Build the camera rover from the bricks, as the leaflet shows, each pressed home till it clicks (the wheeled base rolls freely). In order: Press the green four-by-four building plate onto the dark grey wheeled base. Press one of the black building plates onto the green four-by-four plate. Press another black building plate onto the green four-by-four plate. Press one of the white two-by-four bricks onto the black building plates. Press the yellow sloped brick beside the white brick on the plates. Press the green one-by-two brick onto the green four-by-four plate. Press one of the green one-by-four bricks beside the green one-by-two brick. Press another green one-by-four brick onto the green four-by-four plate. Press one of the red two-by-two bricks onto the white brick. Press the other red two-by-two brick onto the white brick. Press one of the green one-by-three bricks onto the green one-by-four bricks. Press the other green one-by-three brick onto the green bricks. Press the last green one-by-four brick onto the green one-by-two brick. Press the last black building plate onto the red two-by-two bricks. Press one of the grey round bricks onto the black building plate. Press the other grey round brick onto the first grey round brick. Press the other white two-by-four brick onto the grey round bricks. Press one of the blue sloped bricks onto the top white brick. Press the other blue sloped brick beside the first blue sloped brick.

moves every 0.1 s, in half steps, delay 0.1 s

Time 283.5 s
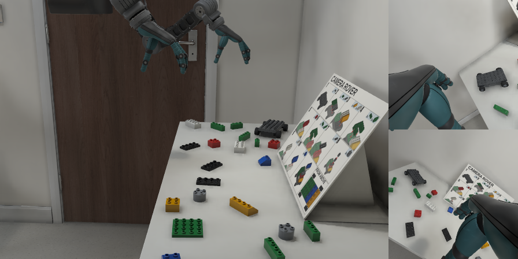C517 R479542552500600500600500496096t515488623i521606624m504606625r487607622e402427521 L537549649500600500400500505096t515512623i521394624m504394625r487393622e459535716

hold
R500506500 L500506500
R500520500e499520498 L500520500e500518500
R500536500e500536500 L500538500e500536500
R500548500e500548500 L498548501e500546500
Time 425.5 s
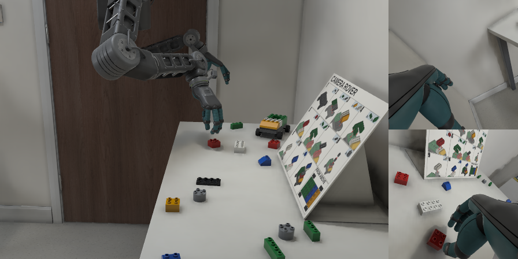C517 R518595575501600500547500412033t515523624i524570625m506571625r490541566e449533527 L524581715500600500400500494096t515512623i521394624m504394625r487393622e413556728

R507538502500500500500
R499528498
R497520499
R499512503
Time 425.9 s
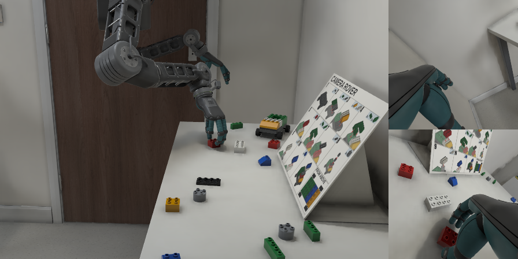C517 R520604576500600500547500411048t515515624i524578625m506578625r490541566e449537531 L524581715500600500400500494096t515512623i521394624m504394625r487393622e414556728

hold
hold
hold
hold
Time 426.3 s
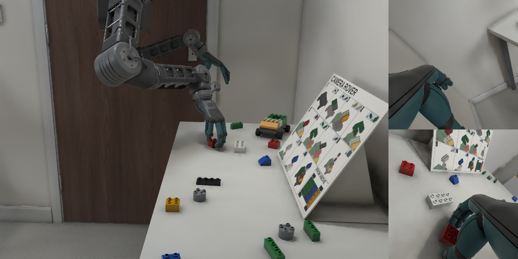C517 R520605576500600500547500412048t515515624i524578625m506579625r490541566e449538531 L524581715500600500400500494096t515512623i521394624m504394625r487393622e414556728

Rt500506500i500495500m500495500
hold
Rt500506500i500495500m500495500
Rt500504500i500495500m500495500
Rt500504500i500496500m500495500
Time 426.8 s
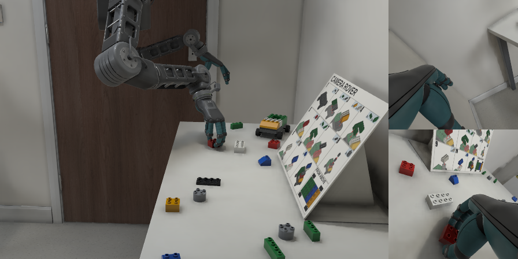C517 R520605576500600500547500412038t515521624i524573625m506574625r490541566e449538531 L524581715500600500400500494096t515512623i521394624m504394625r487393622e413556728

Rt500504500i500495500m500495500
Rt500504500i500495500m500495500
Rt500499500i500495500m500494500
Rt500503499i499499500m500498499r500500499
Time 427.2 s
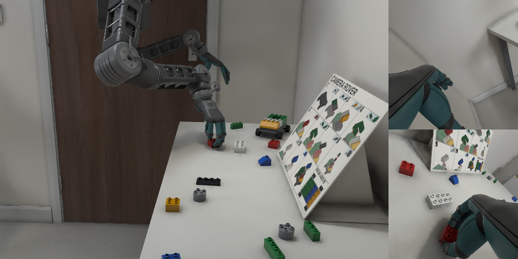C517 R520605576500600500547500412029t515524625i524568625m506568626r490541566e449538531 L524581715500600500400500494096t515512623i521394624m504394625r487393622e413556728

R500500500t501506499r500500497
Rt501508499i500499500m500499499
Rr500500497
R500494500i500497499m500497499r500500497
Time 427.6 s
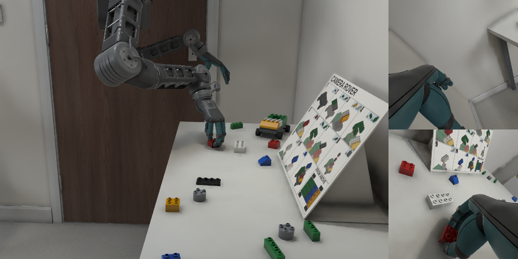C517 R520605576500600500547500412029t515524624i523568626m506568625r490541564e449538531 L524581715500600500400500494096t515512623i521394624m504394625r487393622e413556728

R500476500
R505456502500498500500
R526442514500492500500e525494493
R552440525500486500500
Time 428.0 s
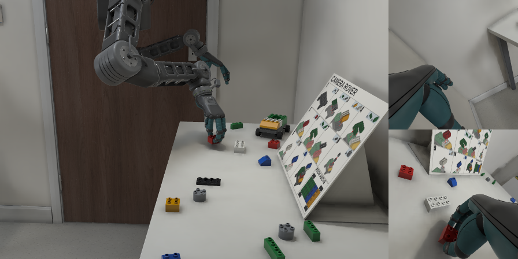C517 R520600576500600500547500412028t515525625i524568625m506568625r490541561e449537530 L524581715500600500400500494096t515512623i521394624m504394625r487393622e413556728

R574450538500478500500
R583466546500474500500
R587476549500472500500
R589480548502472499500e566516533
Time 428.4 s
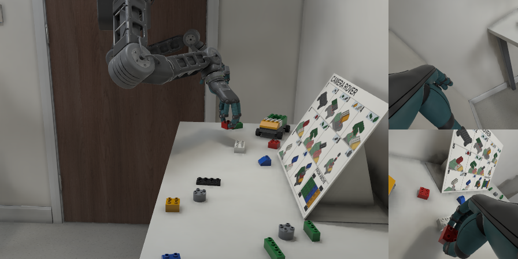C517 R533590583500600499559500419028t515525625i524568625m506568625r490541561e460540534 L524581715500600500400500494096t515512623i521394624m504394625r487393622e414556728

R591482549502472499500
R590484547500472500500
R589490550500470500500
R589494550502470499500
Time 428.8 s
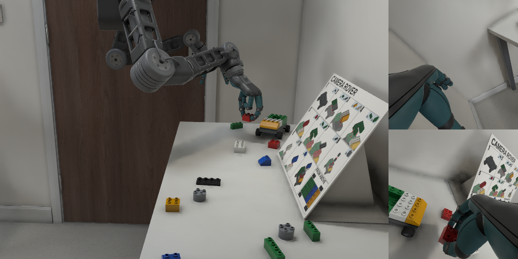C517 R552586593499600499574500433028t515525625i524568625m506568625r490541561e473543542 L524581715500600500400500494096t515512623i521394624m504394625r487393622e414556728

R589500550502472499500
R586504547501472497500e556496536
R571508540501476497500e547494529
R550508526499484498500
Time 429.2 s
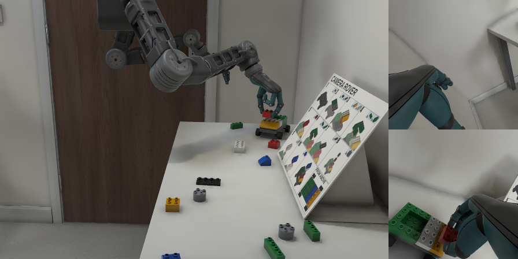C517 R571586604499600500587500450028t515525625i524568625m506568625r490541561e486544550 L524581715500600500400500494096t515512623i521394624m504394625r487393622e413556728

R526508514500492500500
hold
hold
hold
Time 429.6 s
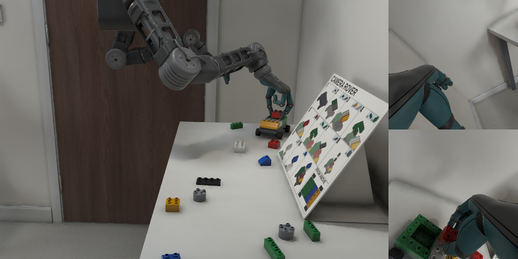C517 R578587608500600499590500457028t515525625i524568625m506568625r490541561e490544554 L524581715500600500400500494096t515512623i521394624m504394625r487393622e414556728

hold
R499502498502504499500
R501506497500508500500
R501508497
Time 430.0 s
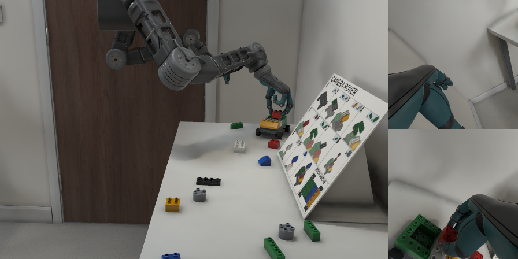C517 R578587607500600500590500456028t515525625i524568625m506568625r490541561e490544554 L524581715500600500400500494096t515512623i521394624m504394625r487393622e414556728

R500508500
R500510500
R500510500
R500506500
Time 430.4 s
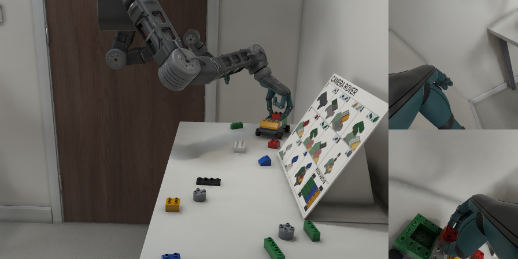C517 R578589607500600500589500453028t515525625i524568625m506568625r490541561e490544555 L524581715500600500400500494096t515512623i521394624m504394625r487393622e414556728

hold
hold
hold
R500502500
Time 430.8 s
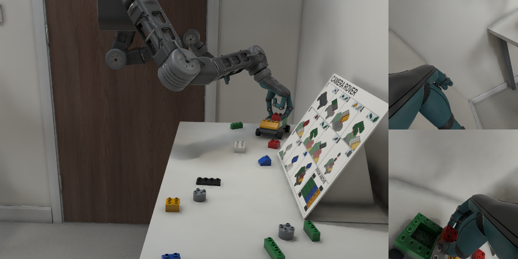C517 R578590607500600500589500454028t515524625i524568625m506568625r490541561e490544555 L524581715500600500400500494096t515512623i521394624m504394625r487393622e414556728

Rt499506499r500501500
R498504501
hold
hold
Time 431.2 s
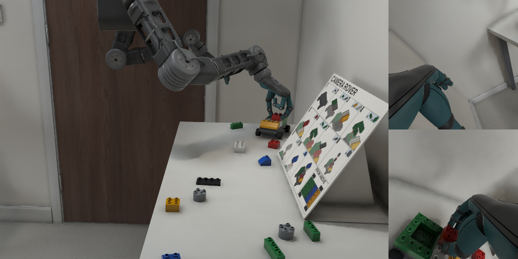C517 R578590607500600500589500453028t515525624i524568625m506568625r490541561e490544555 L524581715500600500400500494096t515512623i521394624m504394625r487393622e414556728

R496510500501500502500t500508498i500497499m500497499
R494518500t501515496i499493498m500493498
R491522499t502523493i499489497m499489496r500500498
R491524499t502525492i498488497m499488496
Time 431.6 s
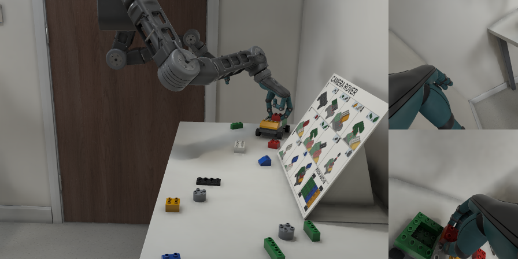C517 R578591607500600500588500453027t514525624i524568625m506568625r490541561e489545555 L524581715500600500400500494096t515512623i521394624m504394625r487393622e414556728

R491522499r500501497
R491520499t503524493m500487496
R494516500r500501498
R496512500
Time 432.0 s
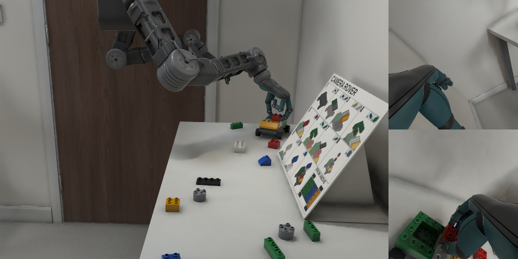C517 R577591607500600500588500453026t514527624i523568625m506568625r490542558e489545555 L525581715500600500400500494096t515512623i521394624m504394625r487393622e413556728

R498508501
R498504501
hold
hold
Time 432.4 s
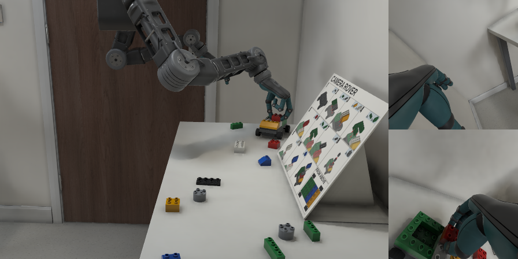C517 R578591607499600500588501453026t514526624i523567625m506567625r490543557e489545555 L524581715500600500400500494096t515512623i521394624m504394625r487393622e414556728

Rt502519495i499491498m500491497r500500499
R498504501t501506499i500497500m500497499r500500499
Rt500499500i500501500m500501500r500500501
Rt500497500i500503500m500503500r500500501
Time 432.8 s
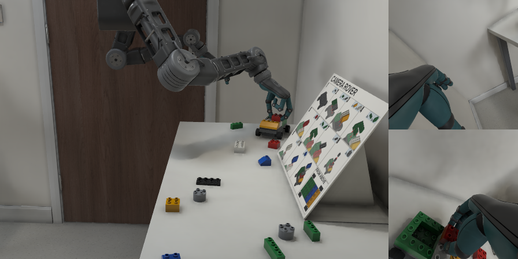C517 R578591607499600500588501453027t514526624i523567625m507567625r490543556e489545555 L524581715500600500400500494096t515512623i521394624m504394625r487393622e414556728

Rt500495500i500505500m500505500
Rt500490500i500511500m500511500r500499504
Rt501488500i500508500m500509500r500499505
Rt501489500m500505500r500499505
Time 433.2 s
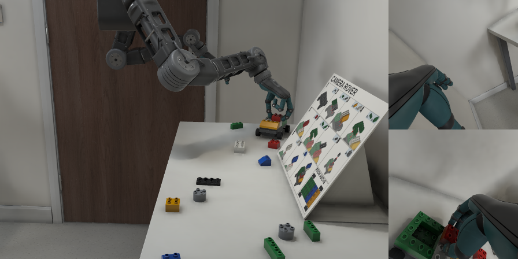C517 R578591607499600500588501453037t514521624i524574625m507574625r490542558e489545555 L524581715500600500400500494096t515512623i521394624m504394625r487393622e414556728

R500500500t501497500r500499505
Rt500500501r500499504
Rr500499503
Rt500502500
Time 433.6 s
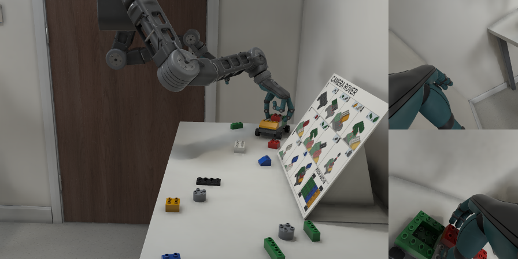C517 R577592607499600500589501453051t515513624i524578625m507579625r490541565e489545555 L524581715500600500400500494096t515512623i521394624m504394625r487393622e414556728

R500498500
R502492499
R502482499
R499464498
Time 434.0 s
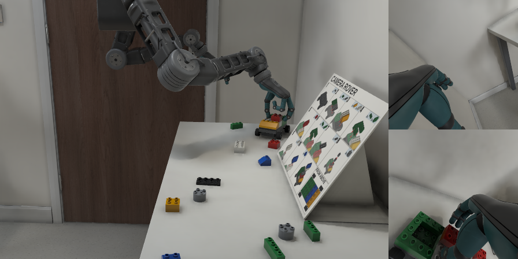C517 R578591607499600500589501453049t515515624i524578625m507579625r490540566e489545555 L524581715500600500400500494096t515512623i521394624m504394625r487393622e414556728

R496452491
R488464456500502500500e489480459
R478484419500504500500
R471500395500506500500
